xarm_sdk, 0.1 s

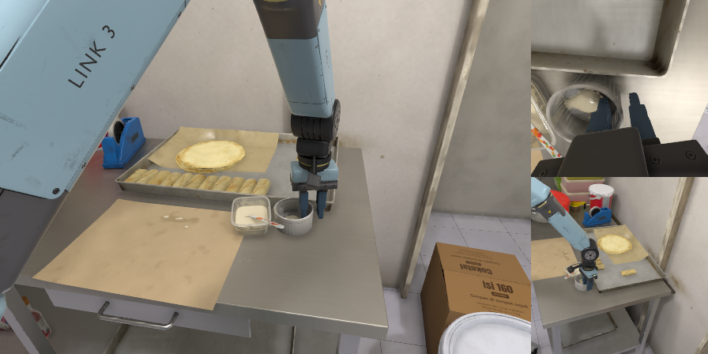R 381 -605 35, 0 0 -100, -52 -85 0, 27. Camera -57 -202 471, 73 -47 -50, -56 -83 -4
arm.set_servo_cartesian([381.2, -605.1, 34.6, -180.0, 0.0, -31.5])
arm.set_gripper_position(245)

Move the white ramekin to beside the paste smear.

arm.set_servo_cartesian([381.0, -605.5, 33.1, -180.0, 0.0, -31.4])
